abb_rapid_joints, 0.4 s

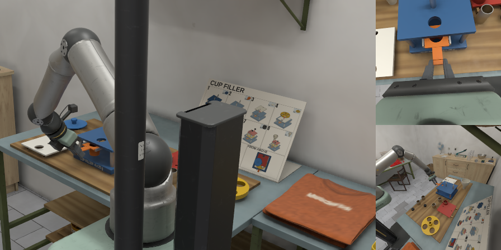R joints 18 58 6 82 -63 48 -58, 621 -288 885, 0 -62 -79, -100 0 0, 23. Torso joints 594. Base. Camera -619 697 1590, 58 -73 -35, -77 -63 5
MoveAbsJ [18.3,58.1,5.9,82.5,-62.7,48.3,-58.0], vmax, fine, tool0;
g_MoveTo 22.8;
Set_torso [594.1];
Set_base [0.0,0.0,0.0];

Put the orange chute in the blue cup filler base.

MoveAbsJ [19.5,58.4,6.4,81.9,-63.4,48.3,-58.6], vmax, fine, tool0;
g_MoveTo 1.0;
